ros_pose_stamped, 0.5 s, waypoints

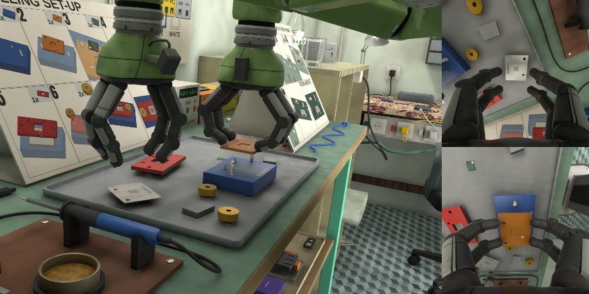R 452 -4 61, 0 0 -100, -100 0 0, 45, tips 18 -31 132, 18 30 131, -18 30 131, -18 -30 131. L 551 143 68, 0 0 -100, 52 85 0, 45, tips 18 31 146, 18 -30 146, -18 -30 146, -18 30 146. Base. Camera 232 619 222, 37 -90 -24, -91 -40 8
right_pose: {position: {x: 0.4519, y: -0.0044, z: 0.0614}, orientation: {x: -0.706, y: 0.708, z: 0.002, w: 0.000}}
right_gripper: {position: 0.0446}
right_thumb: {thumb_x: 0.0184, thumb_y: -0.0306, thumb_z: 0.1315}
right_index: {index_x: 0.0184, index_y: 0.0300, index_z: 0.1311}
right_middle: {middle_x: -0.0184, middle_y: 0.0299, middle_z: 0.1311}
right_ring: {ring_x: -0.0184, ring_y: -0.0298, ring_z: 0.1309}
left_pose: {position: {x: 0.5505, y: 0.1431, z: 0.0677}, orientation: {x: -0.271, y: -0.962, z: 0.002, w: 0.001}}
left_gripper: {position: 0.0453}
left_thumb: {thumb_x: 0.0184, thumb_y: 0.0309, thumb_z: 0.1465}
left_index: {index_x: 0.0184, index_y: -0.0304, index_z: 0.1464}
left_middle: {middle_x: -0.0184, middle_y: -0.0304, middle_z: 0.1464}
left_ring: {ring_x: -0.0184, ring_y: 0.0304, ring_z: 0.1464}
base: {forward: 0.0000, left: 0.0000, turn_left: 0.000}

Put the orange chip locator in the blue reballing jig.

right_pose: {position: {x: 0.4524, y: -0.0055, z: 0.0282}, orientation: {x: -0.706, y: 0.708, z: -0.001, w: 0.002}}
right_gripper: {position: 0.0298}
right_thumb: {thumb_x: 0.0184, thumb_y: -0.0217, thumb_z: 0.1276}
right_index: {index_x: 0.0184, index_y: 0.0159, index_z: 0.1261}
right_middle: {middle_x: -0.0184, middle_y: 0.0159, middle_z: 0.1260}
right_ring: {ring_x: -0.0184, ring_y: -0.0159, ring_z: 0.1259}
left_pose: {position: {x: 0.5508, y: 0.1433, z: 0.0674}, orientation: {x: -0.271, y: -0.962, z: 0.002, w: 0.001}}
left_gripper: {position: 0.0454}
left_thumb: {thumb_x: 0.0184, thumb_y: 0.0307, thumb_z: 0.1465}
left_index: {index_x: 0.0184, index_y: -0.0302, index_z: 0.1465}
left_middle: {middle_x: -0.0184, middle_y: -0.0302, middle_z: 0.1465}
left_ring: {ring_x: -0.0184, ring_y: 0.0302, ring_z: 0.1465}
